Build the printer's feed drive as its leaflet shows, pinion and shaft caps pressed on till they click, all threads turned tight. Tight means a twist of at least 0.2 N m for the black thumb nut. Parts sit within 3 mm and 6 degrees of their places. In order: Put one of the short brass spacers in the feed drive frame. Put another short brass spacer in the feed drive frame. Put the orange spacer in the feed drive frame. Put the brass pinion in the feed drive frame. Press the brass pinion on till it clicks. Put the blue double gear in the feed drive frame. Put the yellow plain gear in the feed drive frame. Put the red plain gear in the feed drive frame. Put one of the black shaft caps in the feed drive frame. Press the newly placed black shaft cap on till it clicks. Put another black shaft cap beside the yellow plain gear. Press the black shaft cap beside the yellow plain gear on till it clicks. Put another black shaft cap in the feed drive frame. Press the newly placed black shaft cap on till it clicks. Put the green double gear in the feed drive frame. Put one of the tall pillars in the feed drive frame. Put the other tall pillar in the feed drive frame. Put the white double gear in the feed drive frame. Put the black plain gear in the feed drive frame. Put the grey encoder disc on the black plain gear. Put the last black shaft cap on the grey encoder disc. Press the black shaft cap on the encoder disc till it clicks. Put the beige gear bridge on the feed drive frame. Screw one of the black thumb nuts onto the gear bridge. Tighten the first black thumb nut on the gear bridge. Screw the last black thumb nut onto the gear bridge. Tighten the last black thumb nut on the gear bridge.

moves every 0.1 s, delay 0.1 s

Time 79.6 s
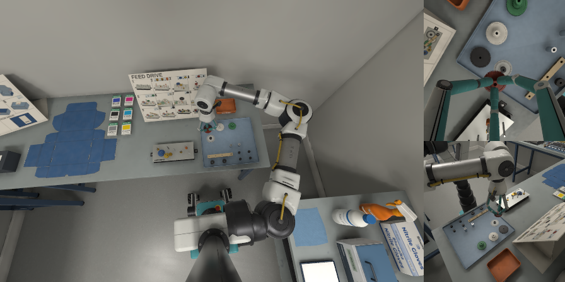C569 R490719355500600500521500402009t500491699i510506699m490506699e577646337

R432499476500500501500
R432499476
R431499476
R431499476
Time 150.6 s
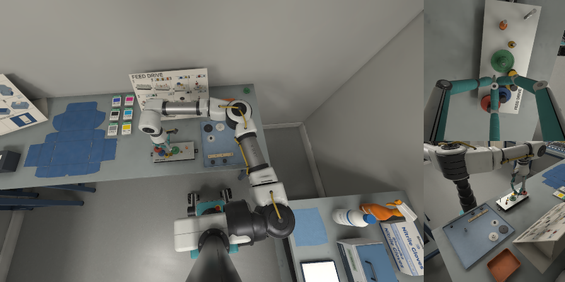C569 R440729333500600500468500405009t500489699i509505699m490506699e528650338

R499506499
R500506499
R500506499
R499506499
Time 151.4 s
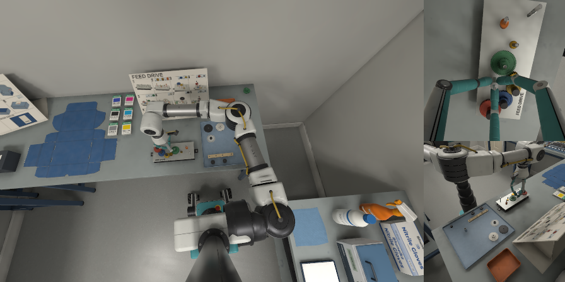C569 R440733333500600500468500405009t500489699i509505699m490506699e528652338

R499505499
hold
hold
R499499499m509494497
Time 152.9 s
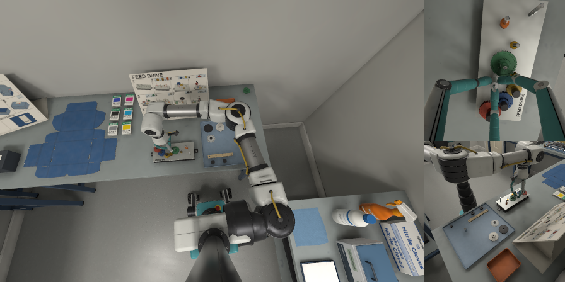C569 R440733333500600500468500405013t500487699i511507700m489507700e528652338

R509471499t500494500i505503500m496502500
R520467500m496502500
R538471502
R555481503
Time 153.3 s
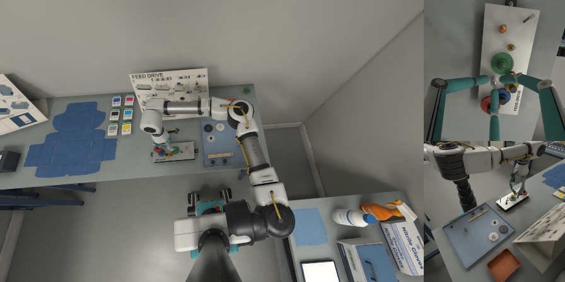C569 R444725334500600500468500405024t500481699i516509700m484509699e535647339

R566489504
R571495504
R571497503
R571499503
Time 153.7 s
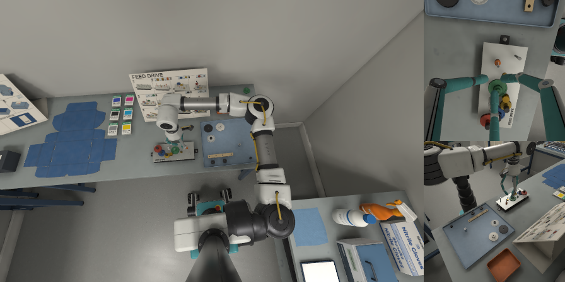C569 R465721335499600500468500405025t500481699i516510700m484510699e557646340

R571499503
R571499504
R571499504
R571499504
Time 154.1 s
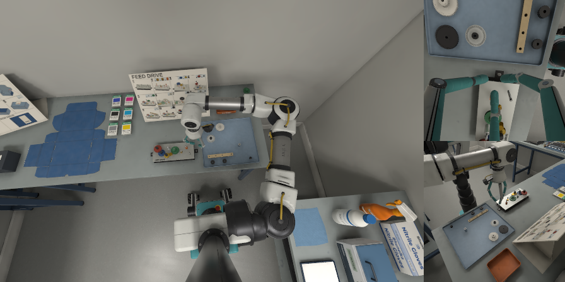C569 R488721337499600500468500405025t500481699i516510700m484510699e580646336

R571499503e570501471
R571500503e570501466
R570500503e567502462
R570502503e564504458
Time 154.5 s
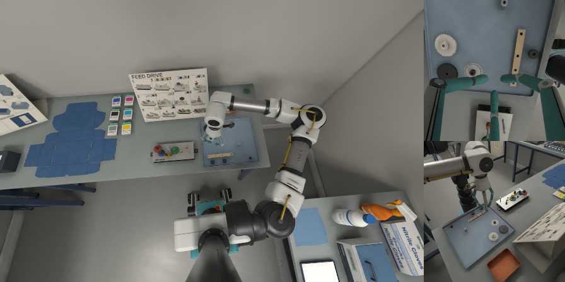C569 R511721339499600500468500405025t500481699i516510700m484510699e602647326

R569507504
R566514504
R556524503
R543530502
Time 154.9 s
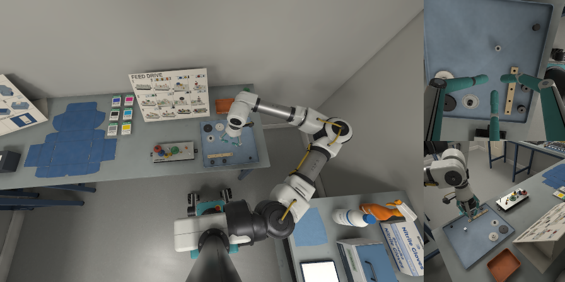C569 R533724340499600500468500405025t500481699i516510700m484510699e619650312

R526531500
R513525500
R505516499
R501507499
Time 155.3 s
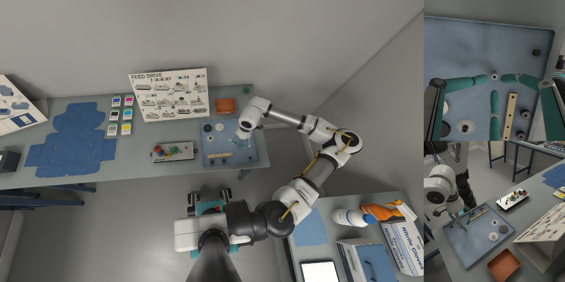C569 R542734341500600500468500405025t500481699i516510700m484510699e623653308

hold
hold
hold
R499505499
R499511499
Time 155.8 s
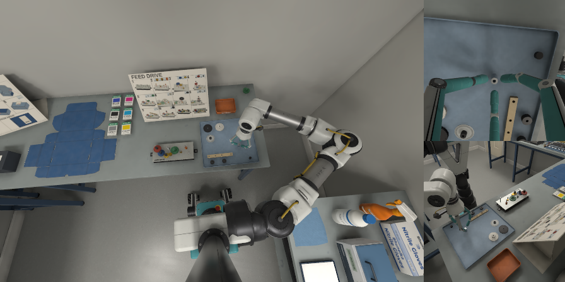C569 R542735341500600500468500405025t500481699i516510700m484510699e624654308

R499515499
R499514499
R499509499
hold
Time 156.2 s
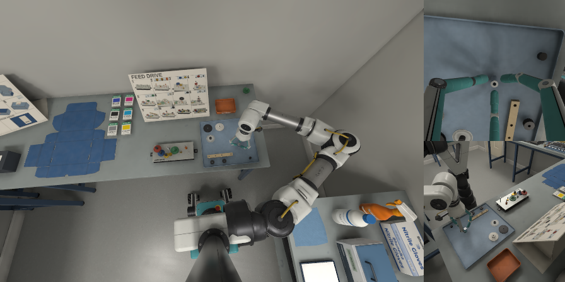C569 R542740341500600500468500405025t500481699i516510700m484510699e623656308

hold
hold
hold
Rt500504500i495497500m503498500
hold
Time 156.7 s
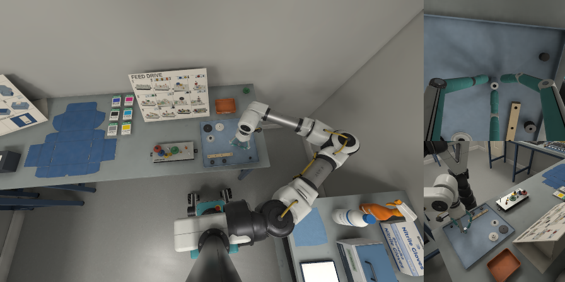C569 R542741341500600500468500405023t500482699i515509700m484509699e623656308

Rt500504500i495497500m503498500
Rt500504500i495497499m503498500
Rt500504501i495497500m503498501
Rt500504500i496497500m503498500
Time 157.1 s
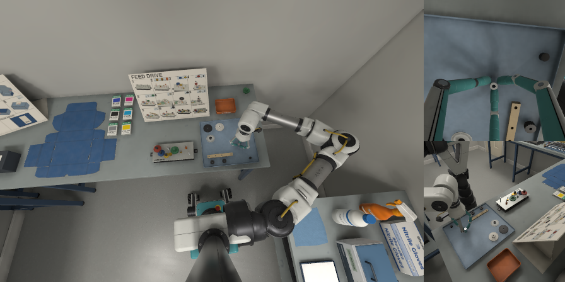C569 R542741341500600500468500405012t500487700i509505699m488507700e623656308

Rt500501499i499499499m501499499
Rt500505498i494496497m507496497
Rt500508496i490494495m511494495
Rt500508497m510494496
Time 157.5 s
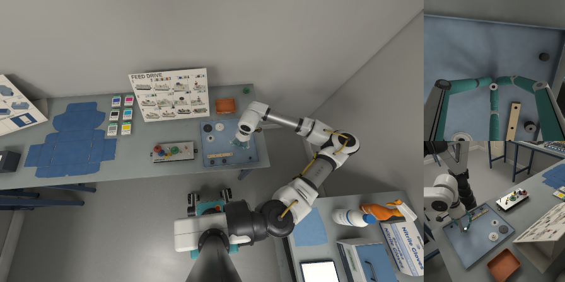C569 R542741341500600500468500405009t500488699i508504699m489507699e623656308

R499495499i490495496
R499487499e503493497
R497475499e502490498
R494463498e502485499
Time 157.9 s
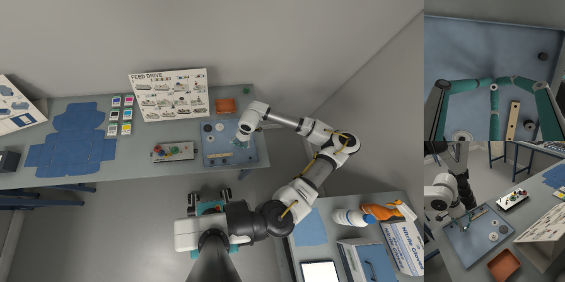C569 R542738341500600500468500405009t500489699i508505699m489507699e623654308

R485456495e495484506
R472452493e487483515
R458457490e474483526
R446467488e464486534
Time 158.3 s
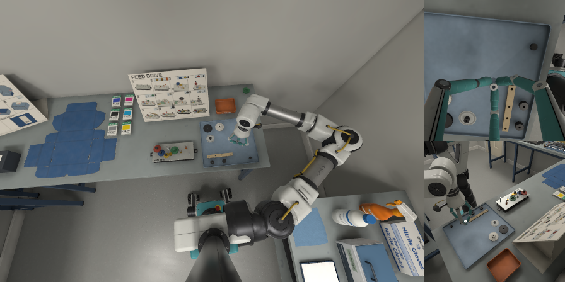C569 R535723339500600500468500405009t500489699i508505699m489507699e619648312

R439479486e455488538
R436488485
R434494484
R433497484
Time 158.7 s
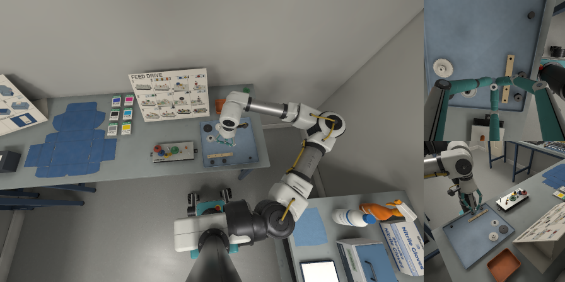C569 R515718335501600500468500405009t500489699i508505699m489507699e602645326

R433499484
R433499484e440497527
R434500484e438497523
R434500484e438497519
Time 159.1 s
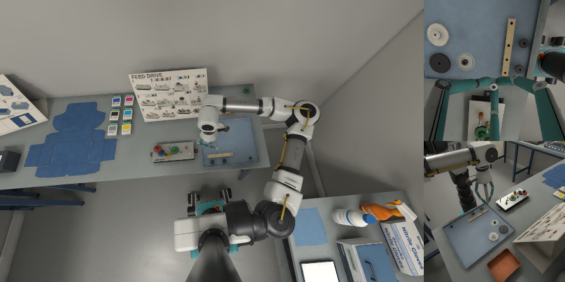C569 R494718330501600500468500405009t500489699i508505699m489507699e581644335

R438502485
R444503487
R455505489
R467507492
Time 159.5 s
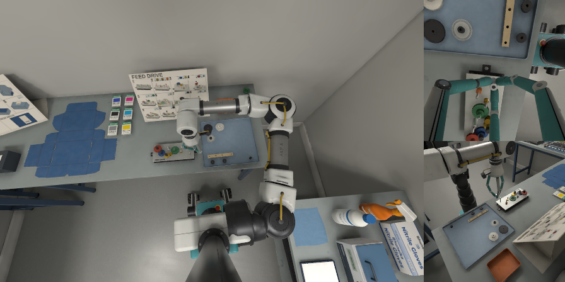C569 R476719326501600500468500405009t500489699i508505699m489507699e563644340

R480507494
R490504497
hold
Rt500506498i490496496m509493496
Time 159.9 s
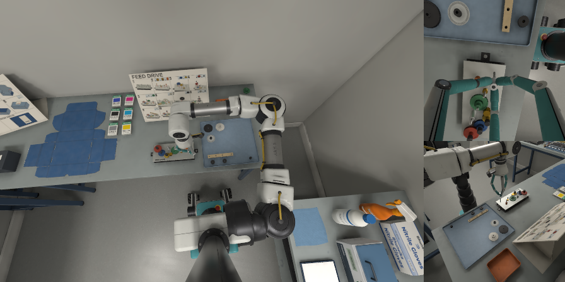C569 R471721325500600500468500405009t500489699i508505699m489507699e558645340

R499499499
hold
hold
R500501498
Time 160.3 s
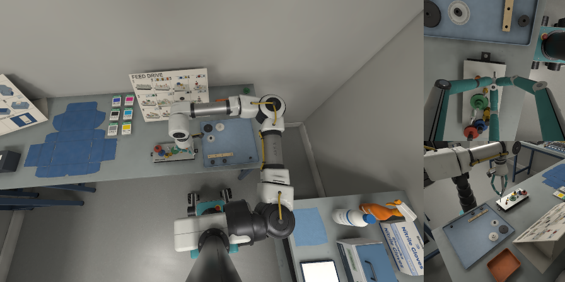C569 R471721325500600500468500405009t500489699i507505699m488506699e558645340

R501503497
R501505497
R500506498m511494496
R499506498
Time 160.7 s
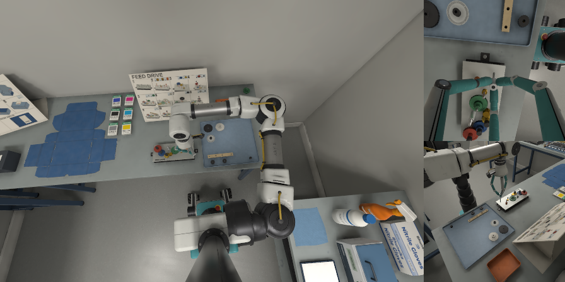C569 R471723325500600500468500405009t500489699i507505699m488506699e558646340

R499507498
R499507498
R499507499
R499506499
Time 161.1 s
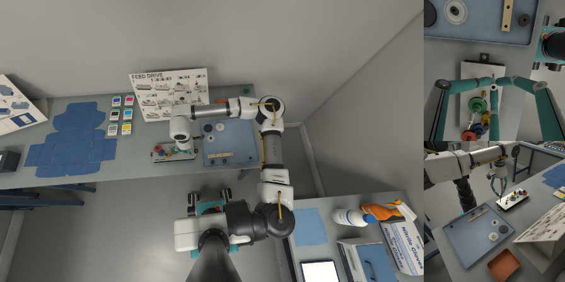C569 R471725325500600500468500405009t500489699i507505699m489506699e558647341

R499506499
R500506499
R500506499
R500506499
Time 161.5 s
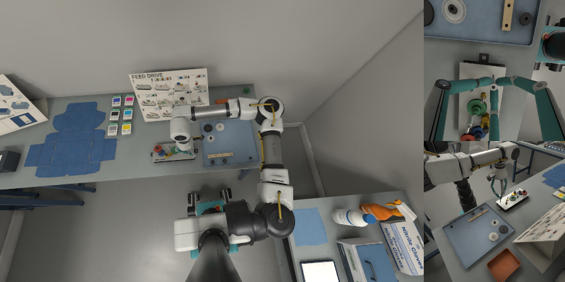C569 R471728325500600500468500405009t500489699i507505699m489506699e558648341

R499506499t500506499i491495497m511495496
R499506499
R499506499
R499506499
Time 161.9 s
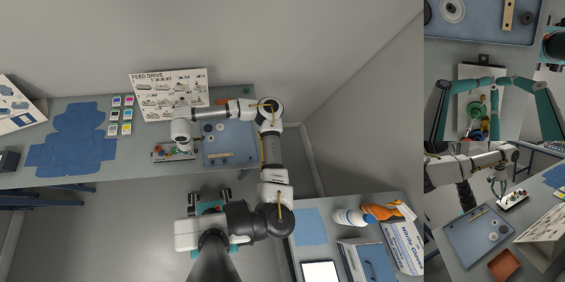C569 R471730325500600500468500405009t500489699i508505699m489507699e558650341

R499506499
R499506499
R499506499
R499506499
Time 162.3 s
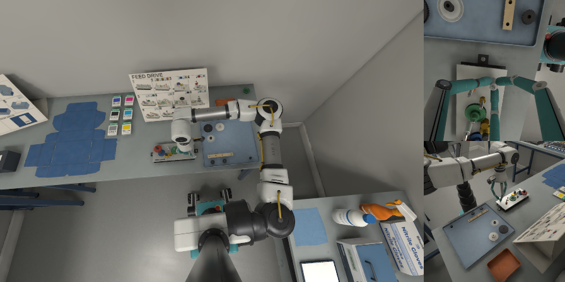C569 R471732325500600500468500405009t500489699i508505699m489507699e558651341

R499506499
R499506499
R499506499
Rm510493496
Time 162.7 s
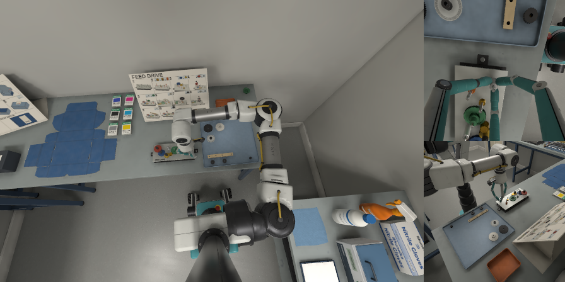C569 R471734325500600500468500405009t500489699i508505699m489507699e558652341

R499502499
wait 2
Rt500504499i495497498m505497498
R500500499t500501500i499500500m501500500
R500499499t500499500i501501500m499500500
R500497499t500498500i501501500m499501500
R499489499t500498500i502501500m498501500
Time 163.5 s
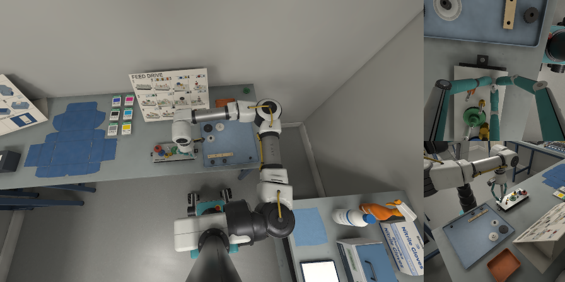C569 R471735325500600500468500405013t500487700i509506699m487507699e558652341

R500480500t500497500i502501500m498501500
R504470504t500493500i508505500m493504500
R510465510500499500500i508504500m495503500
R522469523
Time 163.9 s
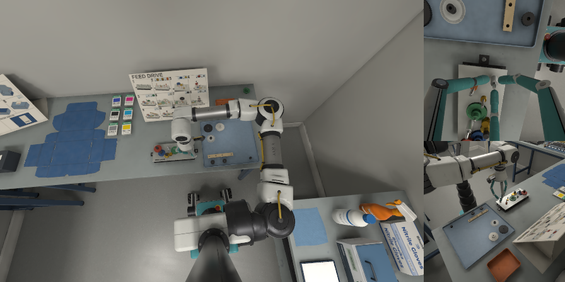C569 R473727326500600500468500405027t500480700i516509699m482511699e560648341

R534479535500498500500t500498500
R542488545t500499500
R546494549500498500500
R547497550500497500500e547498488
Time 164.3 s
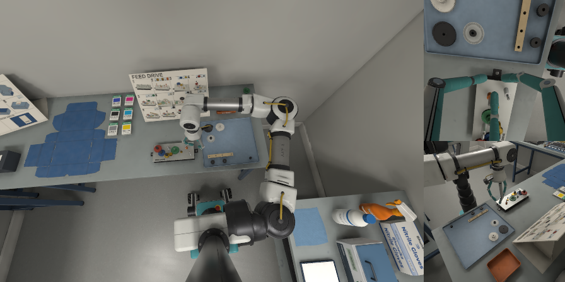C569 R485721339500600500470500405030t500479700i518510699m481511699e573646338

R547499550e541501488
R546500550501497500500e539501487
R546502549501497499500
R545509548
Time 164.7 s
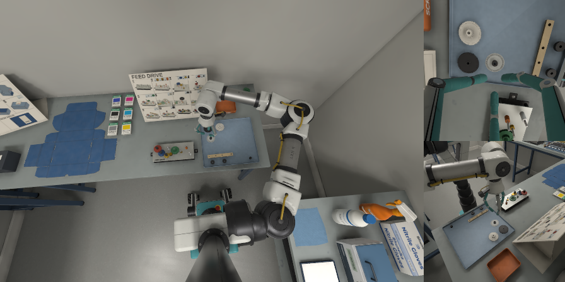C569 R500722356499600500473500404030t500479700i518510699m481511699e586646334

R543517545500498499500
R535527537
R527532528501499500500
R515531517
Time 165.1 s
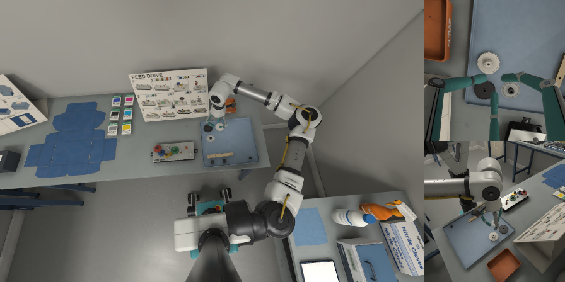C569 R512729369500600499475499403030t500479700i518510699m481511699e592651332

R507525508
R502515503
hold
hold
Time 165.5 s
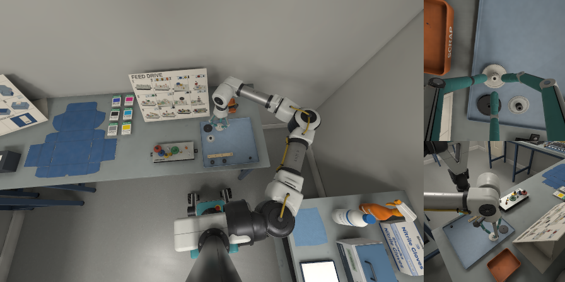C569 R514736372500600500475500403030t500479700i518510699m481511699e593654331

hold
hold
R499503499
R500508499
R500513499
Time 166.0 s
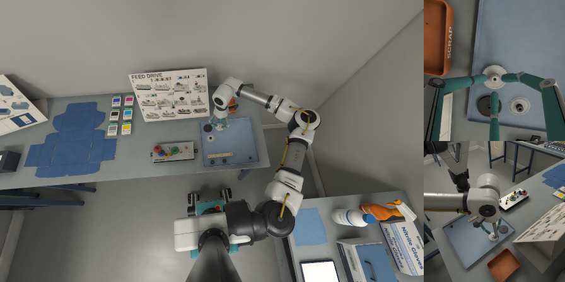C569 R514737372500600500475500403030t500479700i518510699m481511699e593655331

R500514499
R499513499
R499511498
hold
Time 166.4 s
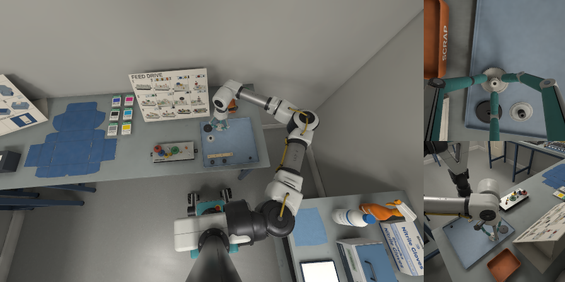C569 R514742372500600500475500403030t500479700i518510699m481511699e593657331

hold
hold
Ri501501501m500500501
Rt500505500i497498501m503498501
hold
